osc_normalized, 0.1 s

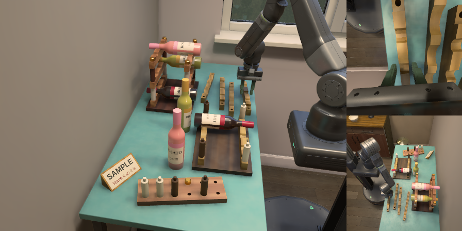R 335 -349 44, 0 0 -100, 100 8 0, 36. Base. Camera 452 985 757, 15 -82 -55, -98 -19 1

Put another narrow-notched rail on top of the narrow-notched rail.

[0.000, 0.001, -0.051, 0.000, 0.000, 0.000, 0.35, 0.000, 0.000, 0.000]
